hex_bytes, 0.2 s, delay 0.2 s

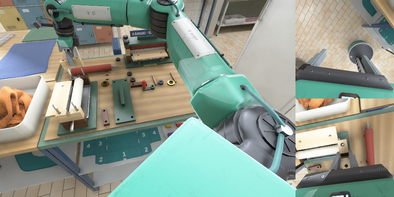R -340 362 563, -17 98 -3, -22 0 98, 24. L -596 234 -112, 0 100 0, 72 0 69, 110. Base. Head -44 47. Camera 535, 0 73 68, 100 0 0

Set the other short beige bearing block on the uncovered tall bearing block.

7DC8068B6800800800FFF807804801800800800000800800800800800
